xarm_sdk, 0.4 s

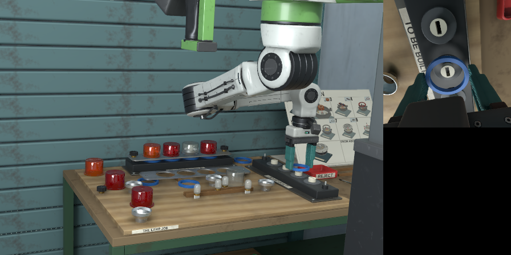R 597 -259 80, 0 0 -100, 0 -100 0, 65. Base. Camera -745 737 511, 89 -41 -20, -41 -91 5
arm.set_servo_cartesian([597.5, -259.1, 79.8, -180.0, 0.0, 0.2])
arm.set_gripper_position(584)
base.move(0.0, 0.0, 0.0)

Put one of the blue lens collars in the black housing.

arm.set_servo_cartesian([597.5, -259.8, 75.9, -180.1, 0.0, 0.2])
arm.set_gripper_position(531)
base.move(0.2, 0.0, 0.0)
